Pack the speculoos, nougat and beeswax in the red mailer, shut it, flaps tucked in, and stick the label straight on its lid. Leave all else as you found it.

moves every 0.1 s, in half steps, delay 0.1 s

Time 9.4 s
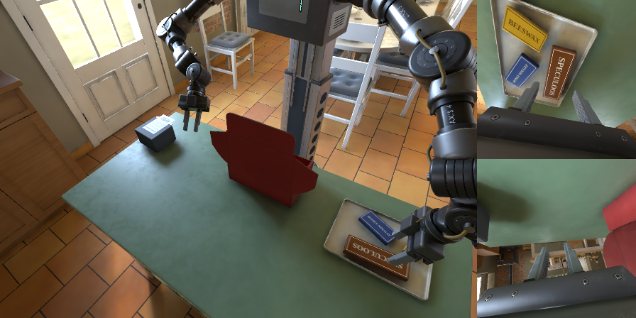C545 R444648435484560422598503482030e418599545 L586658321477597513450500413066e599565375

hold
hold
hold
L493532504
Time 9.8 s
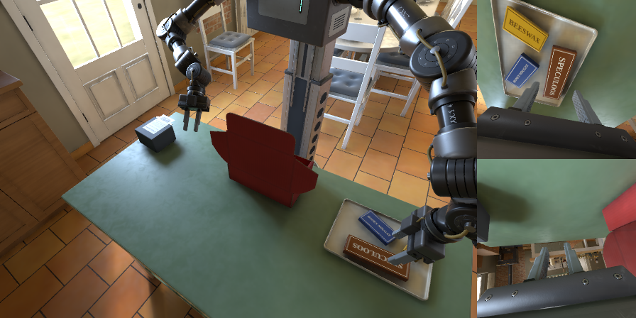C545 R444648435484560422598503482030e418598545 L586658321477597513450500413066e598565375

L486560508500502500500
L482574511
L484564509499502498500
L488552508
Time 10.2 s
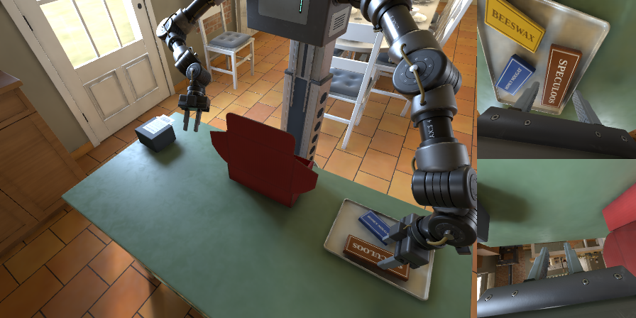C545 R444648435484560422598503482030e418598545 L583669323478597514449500414066e594573376

L491538507
L497522503
L498508501
hold
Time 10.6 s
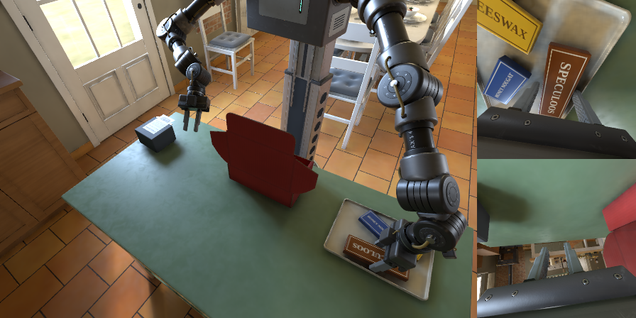C545 R444648435484560422598503482030e418598545 L582676324478597514449501414066e590581379

L500500500500500500485
hold
hold
hold
hold
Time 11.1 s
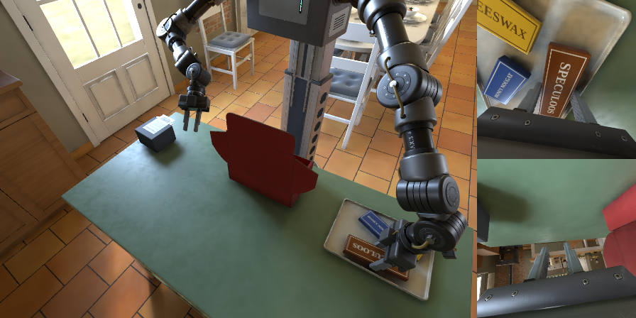C545 R444648435484560422598503482030e418598545 L582676324478597514449501414055e590582379

hold
L500462500500500500495
L499424504
L492404525e590378473
L484412554
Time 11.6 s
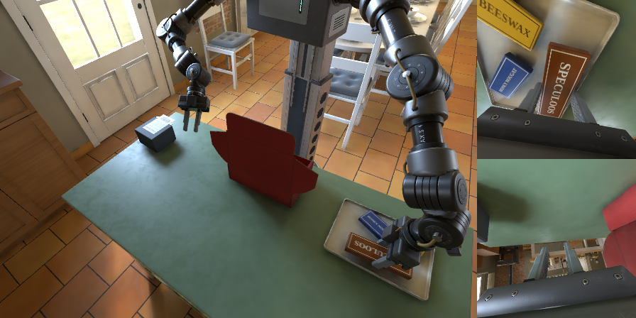C545 R444648434484560422598503482030e418598545 L581667324478597513449500414055e599567375

L475434582501504502500
L467458600
L464476610502504501500
L460482613502504501500
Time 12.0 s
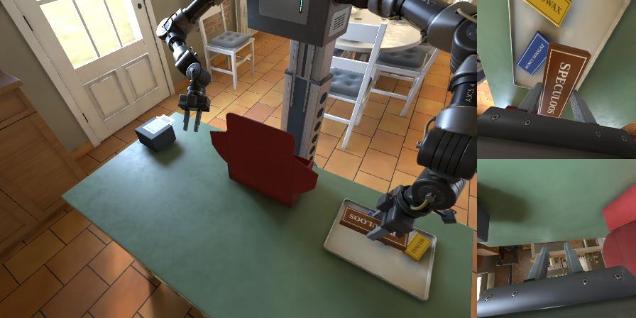C545 R444648435484560422598503482030e418598545 L576656341479597513448500415055e621556378

L460484613502504499500
L457486614500504500500
L447488608501504502500
L436492600e486502494
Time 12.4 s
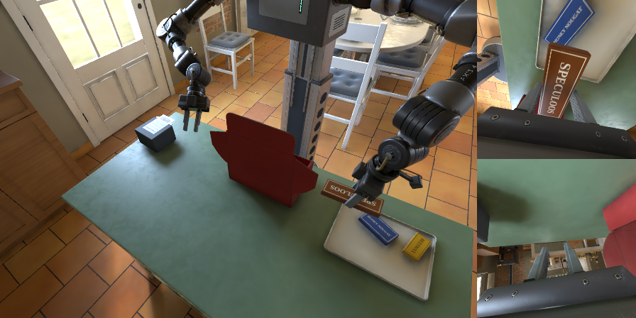C545 R444648435484560422598503482030e418598545 L569653361479597513446500416055e628555381

L421498588e460502484
L409500577502502499500
L403502570
L402502566
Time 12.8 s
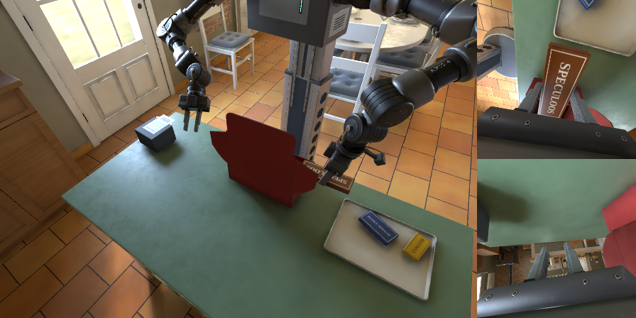C545 R444648435484560422598503482030e418599545 L551652381479597514444500417055e617556377

L400504567
L400504567
L402504564e394516492
L407502561e399512496
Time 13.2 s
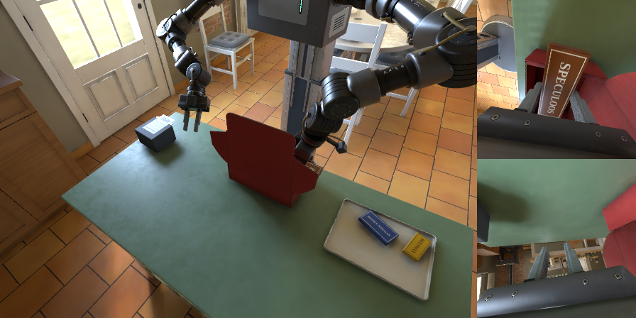C545 R444648435484560422598503482030e418598545 L530654394479597515444501417055e596561374

L440502539e434504500
hold
L500498500
hold
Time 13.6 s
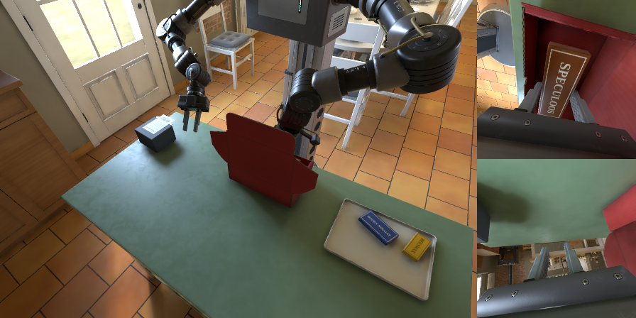C545 R443648435484560422598503482030e418598545 L520654401479597515444501417055e588561374

hold
hold
hold
L499498502
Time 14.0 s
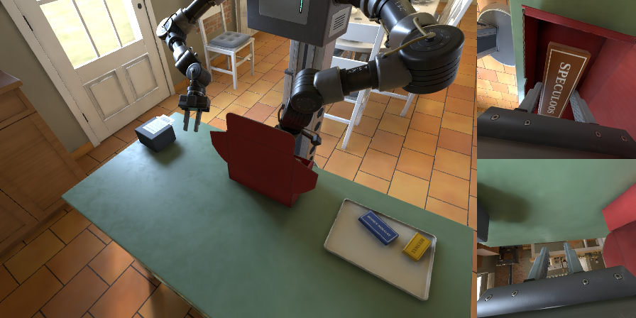C545 R444648435484560422598503482030e418598545 L520654400479597515444501417055e588561374

hold
L500498500
hold
hold
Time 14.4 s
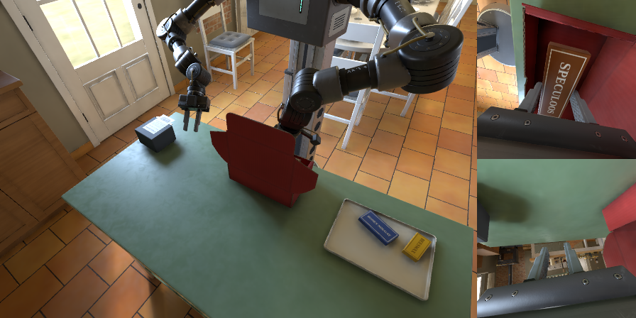C545 R444648435484560422598503482030e418598545 L520654401479597515444501417055e588561374

hold
L498536499
L495574497
L496594495
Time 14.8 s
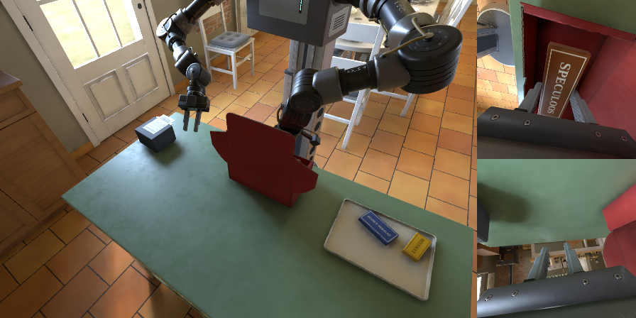C545 R444648435484560422598503482030e418598545 L520656400479597515444501417055e587562374

L496588493
L497568497
L500546500498500501514
L501522502
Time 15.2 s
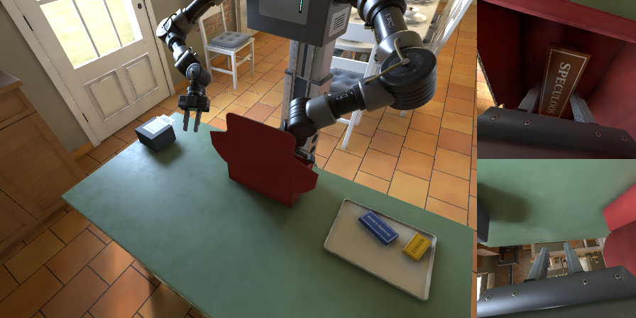C545 R444648434484560422598503482030e418598545 L519675399479597515444501417055e584575377

hold
L500500500
L500492500
L504456501e514470490
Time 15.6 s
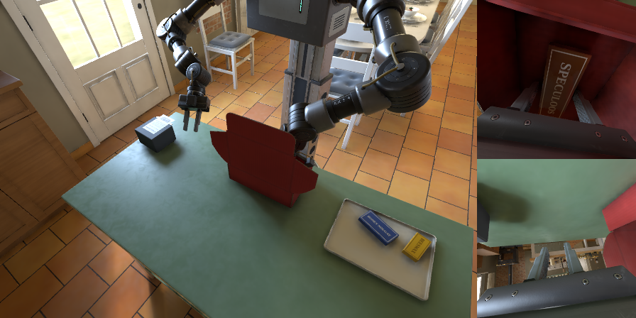C545 R444648435484560422598503482030e418598545 L519676400479597514444500417069e584575377

L510414499e522444483
L522396496e536430482
L534400489500500500492
L557422472
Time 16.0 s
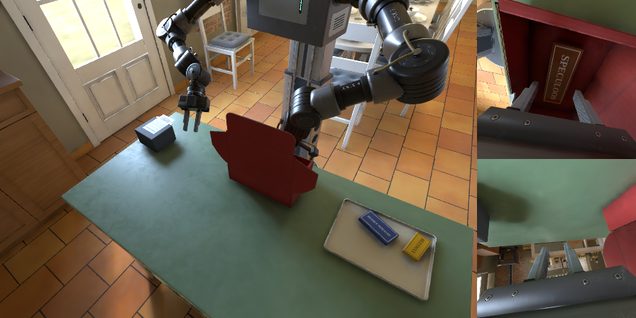C545 R444648435484560422598503482030e418598545 L521662399479597514444500417069e588566375

L577448454502500499500
L592476444
L594494441
L595504439
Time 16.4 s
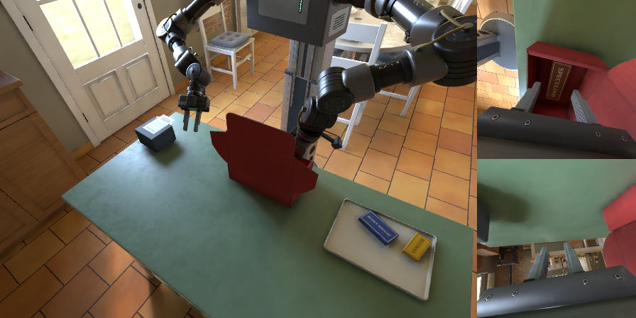C545 R444648435484560422598503482030e418598545 L535651391479597514444500417061e605558374

L593506439e580482520
L593506437500504500500
L588504434500508500500
L587508433500512500500
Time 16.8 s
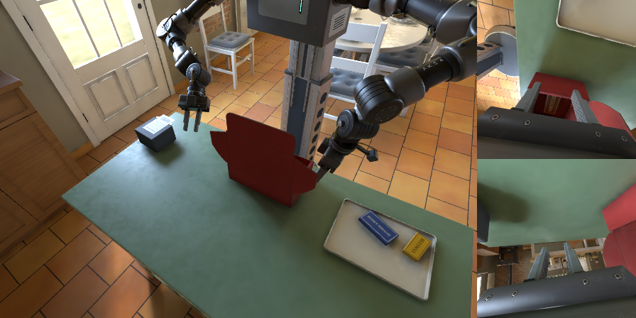C545 R444648435484560422598503482030e418598545 L557652377479597515443500418061e625555380

L586510429499516498500
L583512425499522498500
L579514424500528500500
L576516421500532500500
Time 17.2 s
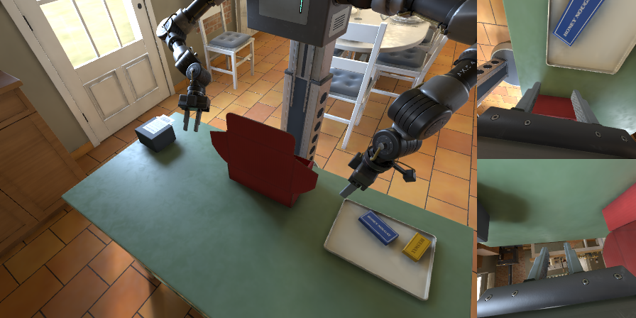C545 R444648435484560422598503482030e418598545 L574654362481597518432501426061e629554381

L575516419500534500500e465502487
L575518417498534499500e452504482
L570516423498534499500e440510479
L544510450499522498500
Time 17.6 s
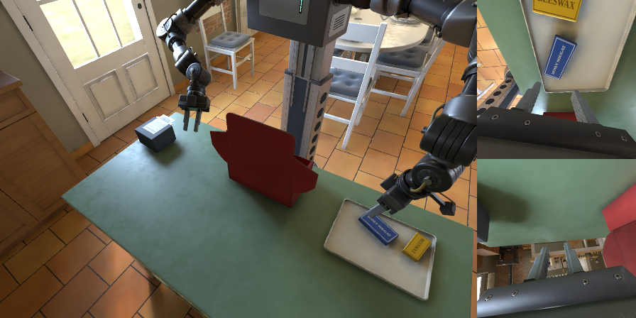C545 R444648435484560422598503482030e418598545 L588657348485596522419500442061e623555379

hold
L502500499
L501498502498500501500
hold
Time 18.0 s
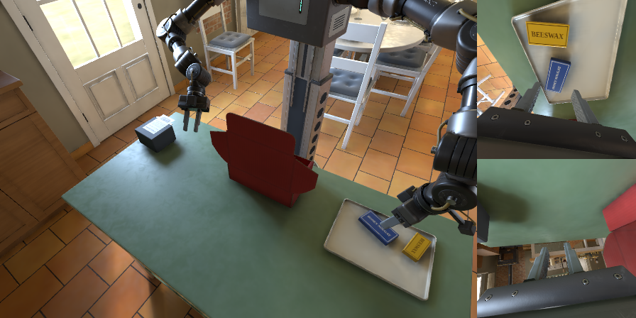C545 R444648435484560422598503482030e418598545 L594658342488596523414501450061e618557377

hold
L494532508
L490562515
L490572517
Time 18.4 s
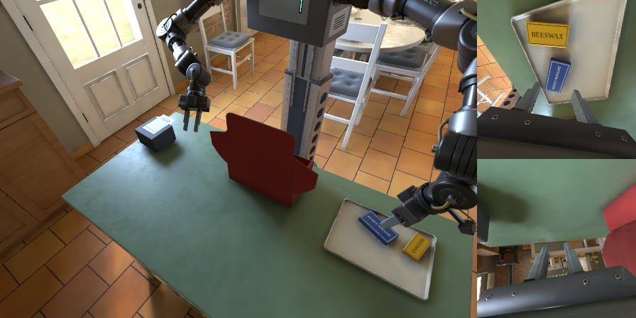C545 R444648435484560422598503482030e418598545 L593660342487597523414500450061e618558377

L492564515
L493552512
L496538509
L497520505
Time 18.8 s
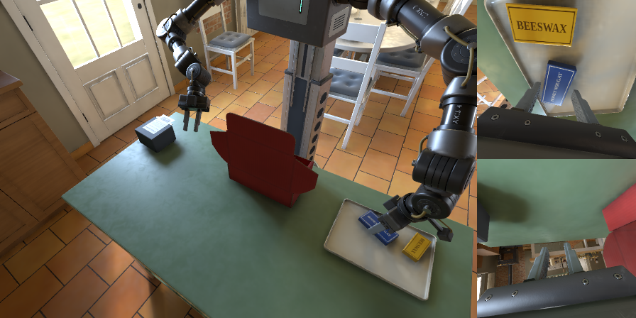C545 R444648435484560422598503482030e418598545 L592673345487596523413500450061e614566378

hold
hold
L500500500500500500486
hold
hold
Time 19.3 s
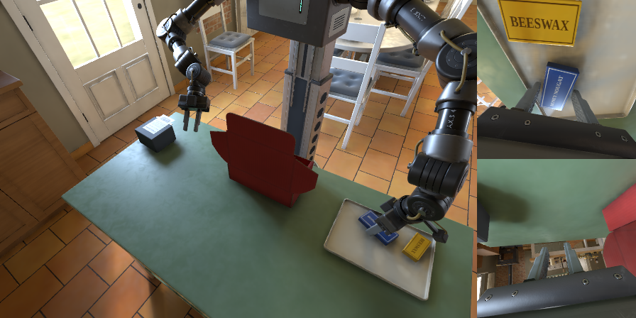C545 R444648435484560422598503482030e418598545 L591676346487597523413500450060e613568378

hold
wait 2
L500500500500500500496
L500492500
L501460502
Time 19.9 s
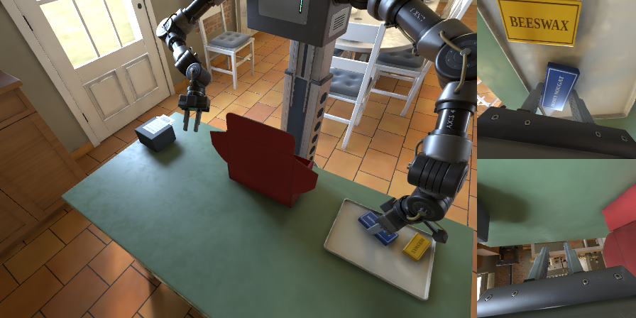C545 R444648435484560422598503482030e418598545 L591676346487597523413500450050e613567378

L497426503
L482410517500494500500
L464414535500486500500
L443436557500476500500
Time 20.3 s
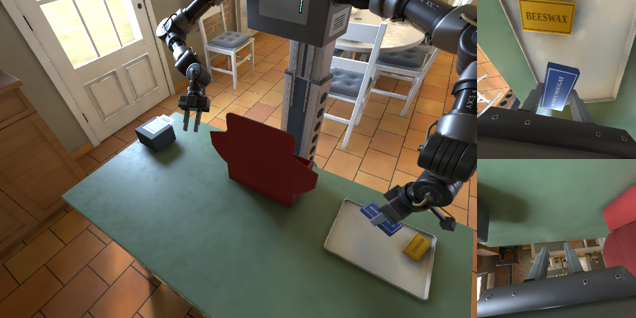C545 R444648435484560422598503482030e418598545 L588660349486597521416500446050e623557379

L428462570502470499500e532476512
L418478579502466499500
L412482580502466501500
L412486580501468502500
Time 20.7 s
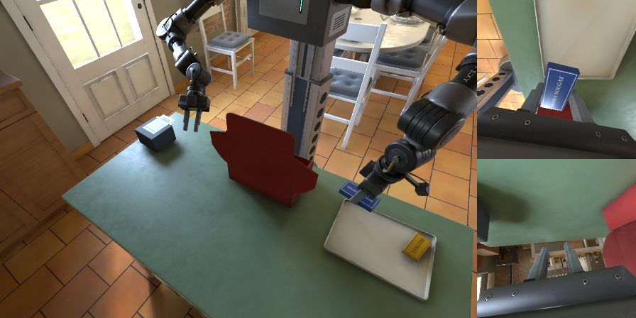C545 R444648435484560422598503482030e418598545 L572654364482597518430500428050e628554381

L412488578501472502500
L409492577500478500500
L407496571502484499500
L405500568e425510477
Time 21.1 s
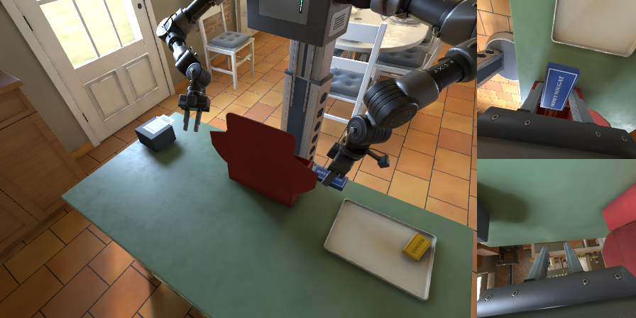C545 R444648435484560422598503482030e418598545 L553652379479597515443500418050e621557378

L402502564
L402504564
L400504567
L402504564
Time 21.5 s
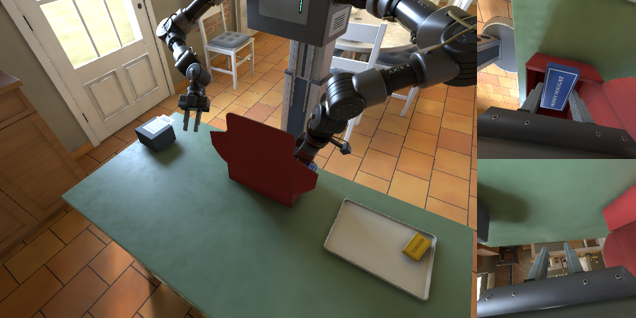C545 R444648435484560422598503482030e418598545 L535653391479597515444501417050e607559375

L410504558e399512496
L442502539
L477500515
hold
